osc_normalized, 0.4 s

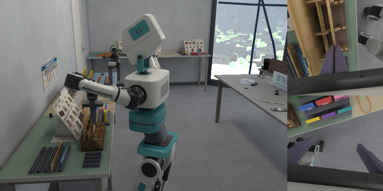R 450 -370 323, 0 0 -100, 0 -100 0, 128. L 377 103 168, 0 0 -100, -91 -42 0, 4. Base. Camera -471 1466 864, 33 -89 -31, -94 -34 0

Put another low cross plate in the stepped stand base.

[0.000, 0.000, 0.000, 0.000, 0.000, 0.000, -1.00, -0.001, 0.001, -0.029, -0.012, 0.005, 0.000, 1.00, 0.000, 0.000, 0.000]
